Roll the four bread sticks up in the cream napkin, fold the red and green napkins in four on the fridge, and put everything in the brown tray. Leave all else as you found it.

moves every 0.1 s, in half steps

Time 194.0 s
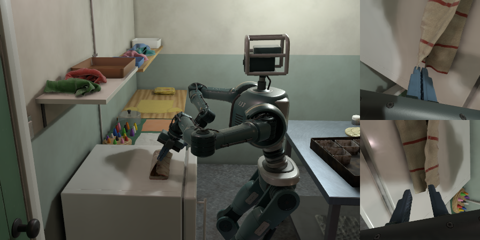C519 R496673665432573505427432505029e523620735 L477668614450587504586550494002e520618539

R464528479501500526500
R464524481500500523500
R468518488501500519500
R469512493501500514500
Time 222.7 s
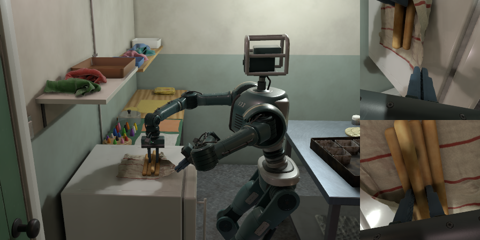C519 R467686648500600501400500501024e513624705 L496681614428570506569572495002e522631538

R496484500
R491484499
R488486500
R490490501
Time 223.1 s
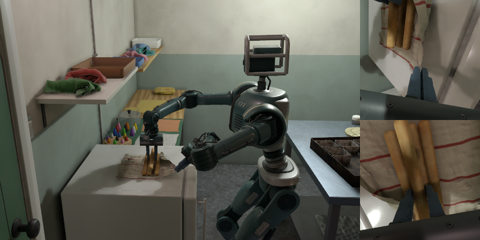C519 R465683648500600501400500501024e513622704 L496681614428570506569572495002e522631538

R495494501
hold
hold
hold
R491500499
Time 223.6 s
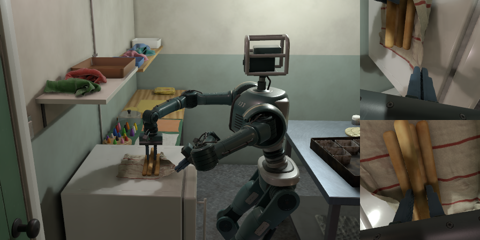C519 R465683648500600500400500501024e513622704 L496681614428570506569572495002e522631538

R481500501
R474502501
R474502501500498500500
R479504500
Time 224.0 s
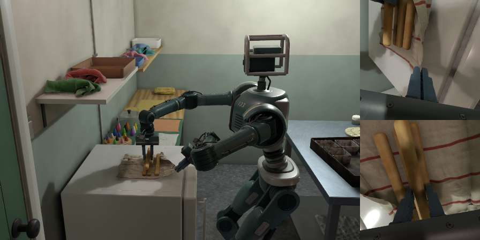C519 R460683648501600500400501500024e513622699 L496681614428570505569572495002e522631538

R487506499
R493510500
R496512500
R497512501
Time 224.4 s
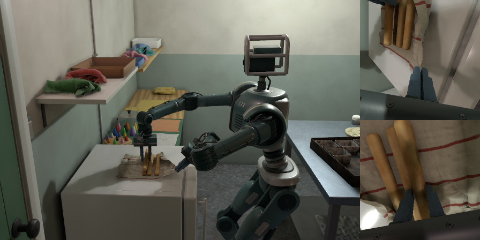C519 R458685648500600500400500500024e513624697 L496681614428570506569572495002e522631538

R500510500
R500506500
R500504500
hold
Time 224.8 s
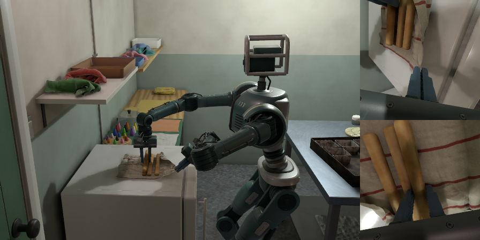C519 R458686648500600500400500500024e513624697 L496681614428569506569572495002e522631538

hold
R499500502500500500497
R499500502500500500509
hold
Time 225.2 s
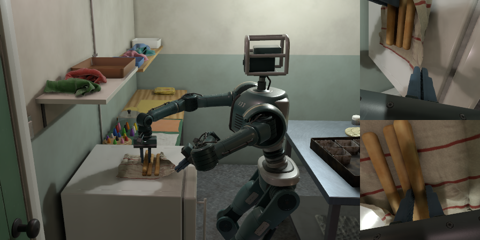C519 R458687648500600500400500500023e513625697 L496681614428570506569572495002e522631538

R500500500500500500497
R500500500500500500496
hold
hold
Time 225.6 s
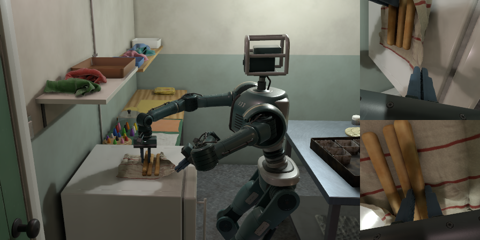C519 R458687648500600500400500500020e513625697 L496681614428570506569572495002e522631538

hold
R501502498500500500504
hold
R500502500500500500509
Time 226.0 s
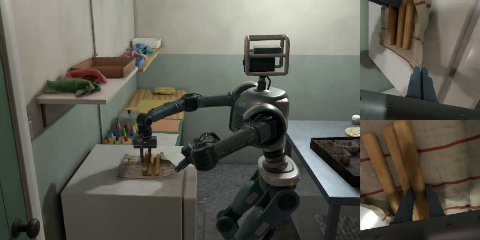C519 R458687648500600500400500500028e513625697 L496681614428570506569572495002e522631538

hold
R500498500
R500498500
hold
hold
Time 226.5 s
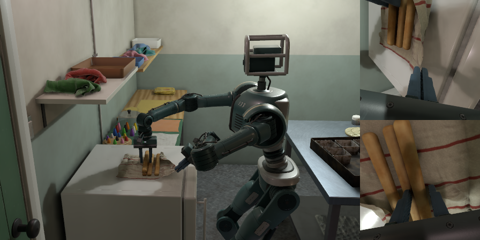C519 R458687648500600500400500500033e513625697 L496681614428570506569572495002e522631538

R500490500
R500478500
R500470500
R504470500
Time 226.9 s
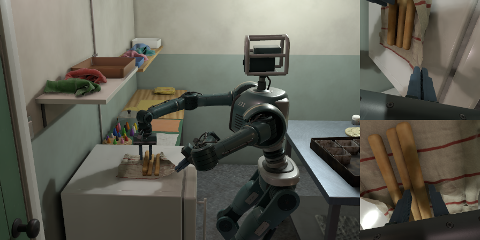C519 R458682648500600500400500500033e513623697 L496681614428570506569572495002e522631538

R518476501e501482522
R532482500500500500497e501484531
R541492501e502488536
R542498499
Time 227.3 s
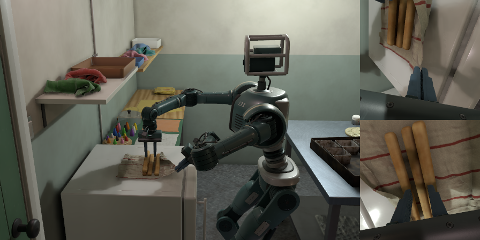C519 R465679648500600500400500500030e513620703 L496681614428570506569572495002e522631538

R541504501500502500500
R538508502
R528518500
R515524497
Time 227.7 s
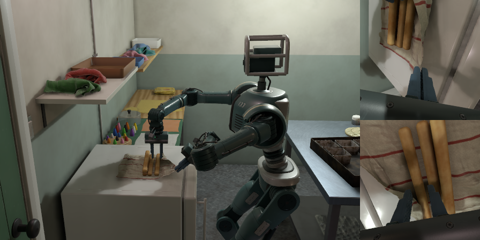C519 R472682648500600501400500501030e514620709 L496681614428569506569572495002e522631538

R507524500
R504522500
R502514501
hold
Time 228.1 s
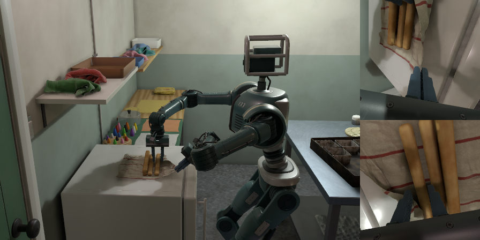C519 R472685648500600501400500501030e514623709 L496681614428570506569572495002e522631538

hold
R498502499
R498506499
R500510500
R500510500
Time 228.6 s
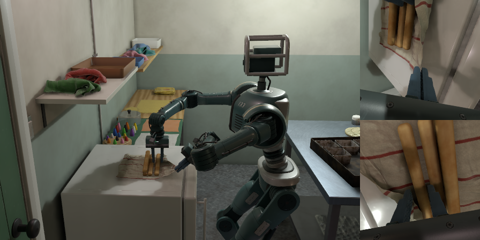C519 R472687648500600501400500501030e514623709 L496681614428570506569572495002e522631538

R500512500
R500514500
R500514500
R500520500
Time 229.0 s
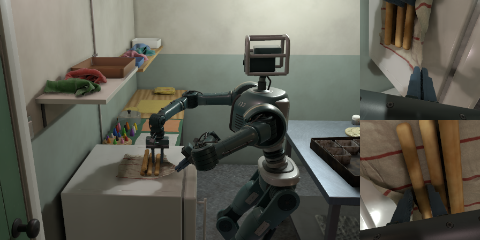C519 R472688648499600501400499501030e514624709 L496681614428569506569572495002e522631538

R502524501
R500508500
hold
R500500500
hold
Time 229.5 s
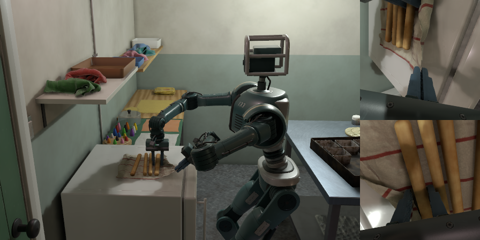C519 R472691648500600501400500501030e514626708 L496681614428570506569572495002e522631538

hold
R500500500500500500497
R500500500500500500496
hold
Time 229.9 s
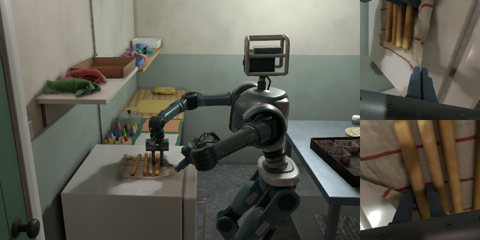C519 R472691648500600501400500501026e514626708 L496681614428570506569572495002e522631538

R500500500500500500497
hold
R500500500500500500497
hold
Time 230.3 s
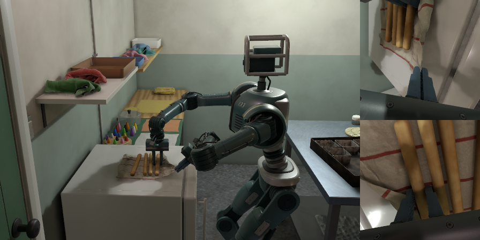C519 R472691648500600501400500501021e514626708 L496681614428570506569572495002e522631538

hold
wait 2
R500492500499500502500
R500484500500500504500
R497478501499500509500
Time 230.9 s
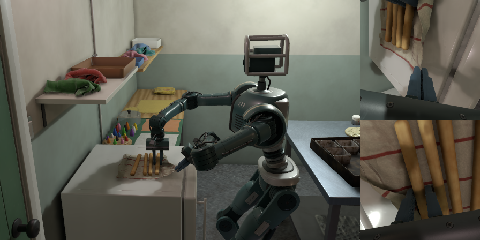C519 R472689648499600500400499501020e514625709 L496681614428570506569572495002e522631538

R497476501501500514500
R496478500500500521500e502476517
R494480499499500525500
R493482500500500528500
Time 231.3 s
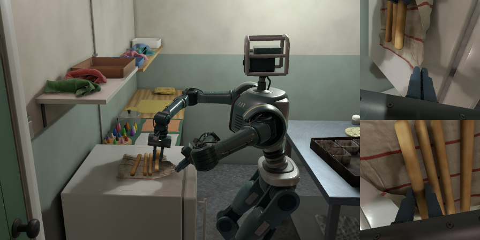C519 R471684648484599500401484501020e514620713 L496681614428570506569572495002e522631538

R493486500500500528500
R491492499499500530500
R491494499499500530500
R490496501502500529500
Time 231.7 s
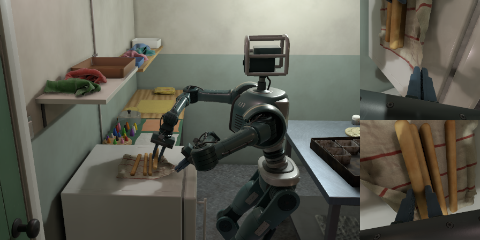C519 R469682648463593500407463501020e515619716 L496681614428570506569572495002e522631538

R487500502502500529500
R486502501500500528500
R486502501500500528500
R488502500499500522500
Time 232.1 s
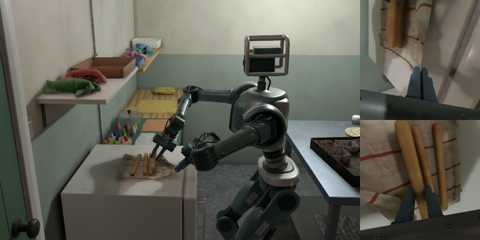C519 R466682648444583501417444500020e516619717 L496681614428570506569572495002e522631538

R494504499498500515500e500500500
R498502499500500507500
hold
hold
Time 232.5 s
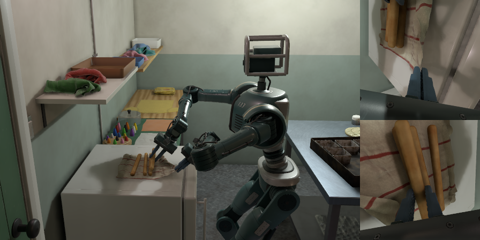C519 R465683648439579501421439500020e515619717 L496681614428570506569572495002e522631538

hold
R504502500
R511506502
R514510504501500498500
R515512502499500497500
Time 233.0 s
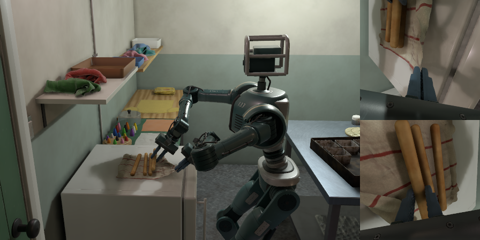C519 R467684648439579501421439500020e516620718 L496681614428570506569572495002e522631538

R511514502500500496500
R504514500500500496500
R502512501501500494500
R502512501500500493500
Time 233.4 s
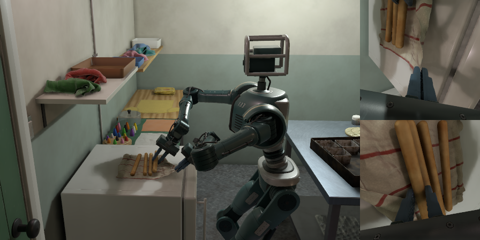C519 R469687649442581501419442500020e516621718 L496681614428570506569572495002e522631538

R501510498
R500508500499500497500
hold
R500500500
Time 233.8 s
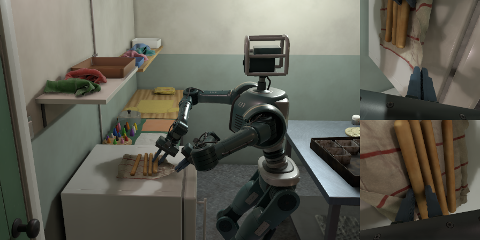C519 R469688649444583501417444501020e516622718 L496681614428570506569572495002e522631538

hold
hold
R500500500500500496500
R500502500501500494504
R499502502501500491500
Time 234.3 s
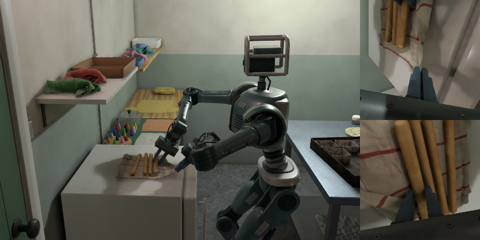C519 R469689649447585501415447500024e516622717 L496681614428570506569572495002e522631538

R500502500500500488507
R499500502500500488500
R499502502500500488504
R499502502501500487500
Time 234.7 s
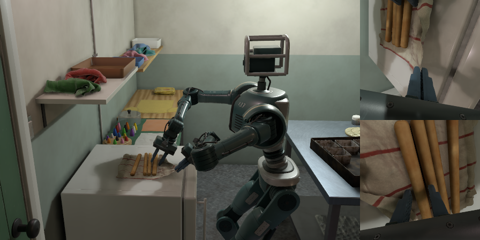C519 R469689649454589501411454501031e515621717 L496681614428569506569572495002e522631538

R498502499499500486504
R497502501500500488500
R497502501501500491500
R497502501501500494500
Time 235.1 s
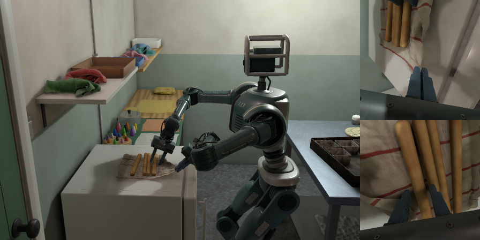C519 R469689649462592501408462500035e515621716 L496681614428569506569572495002e522631538

R497504501
R497504501
R499504502500500500503
R499502502
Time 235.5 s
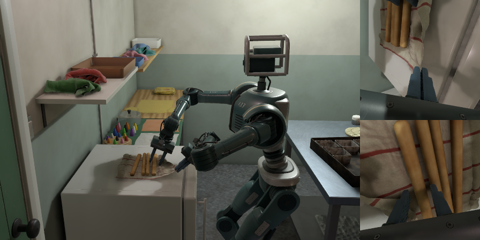C519 R468689649462593501407462500038e515621716 L496681614428570506569572495002e522631538

hold
hold
hold
R502494501499500497500
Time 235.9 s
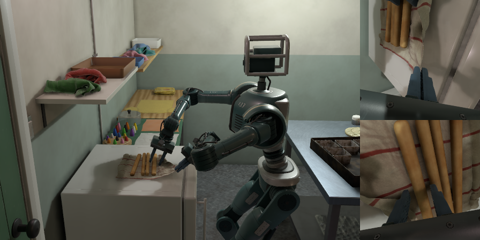C519 R468689649462593501407462500038e515622716 L496681614428569506569572495002e522631538

R504486500
R503476499500500496500
R503470499501500494500
R496466500501500491500
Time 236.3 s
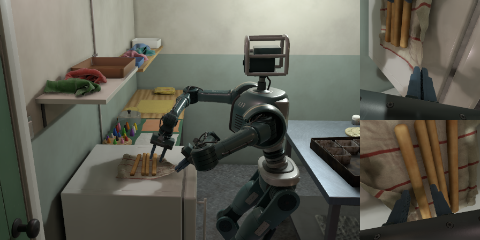C519 R469683649466594501406466500038e515619716 L496681614428570506569572495002e522631538

R485464498500500488503e496478484
R472468497501500487500
R461474496501500487500
R454488499499500486500
